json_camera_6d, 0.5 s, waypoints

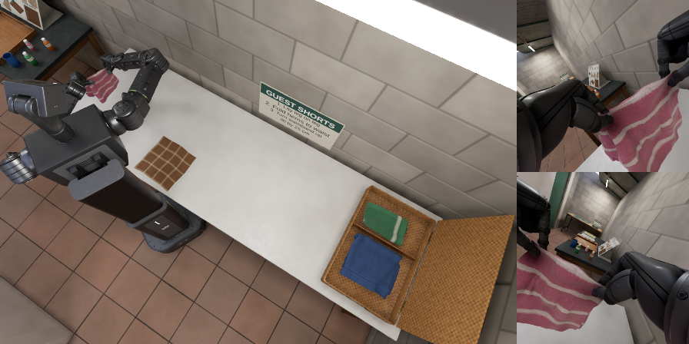R -842 -579 1561, -47 25 84, -67 -73 -15, 0, tips 14 29 104, 14 40 105, 5 38 53, -9 36 47, -18 35 43. L -935 -500 1528, -3 -12 99, 58 81 12, 0, tips 14 -29 104, 14 -41 105, 5 -38 53, -9 -36 47, -18 -35 43. Base. Camera 1583, 3 -34 -94
{"right": {"position": [-0.842, -0.579, 1.561], "rotation": [-0.577, 0.634, -0.515, -0.666, -0.730, -0.153], "gripper": 0.000, "thumb": [0.014, 0.029, 0.104], "index": [0.014, 0.040, 0.105], "middle": [0.005, 0.038, 0.053], "ring": [-0.009, 0.036, 0.047], "little": [-0.018, 0.035, 0.043]}, "left": {"position": [-0.935, -0.500, 1.528], "rotation": [0.817, -0.575, -0.048, 0.576, 0.809, 0.118], "gripper": 0.000, "thumb": [0.014, -0.029, 0.104], "index": [0.014, -0.041, 0.105], "middle": [0.005, -0.038, 0.053], "ring": [-0.009, -0.036, 0.047], "little": [-0.018, -0.035, 0.043]}, "base": [0.000, 0.000, 0.000]}

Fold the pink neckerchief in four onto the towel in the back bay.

{"right": {"position": [-0.840, -0.579, 1.560], "rotation": [-0.576, 0.633, -0.516, -0.665, -0.731, -0.154], "gripper": 0.000, "thumb": [0.018, 0.062, 0.087], "index": [0.022, 0.009, 0.082], "middle": [0.005, 0.038, 0.053], "ring": [-0.009, 0.036, 0.047], "little": [-0.018, 0.035, 0.043]}, "left": {"position": [-0.933, -0.500, 1.528], "rotation": [0.817, -0.574, -0.047, 0.576, 0.809, 0.119], "gripper": 0.000, "thumb": [0.017, -0.061, 0.088], "index": [0.021, -0.009, 0.083], "middle": [0.005, -0.038, 0.052], "ring": [-0.009, -0.035, 0.047], "little": [-0.018, -0.035, 0.043]}, "base": [-0.020, -0.023, -0.132]}
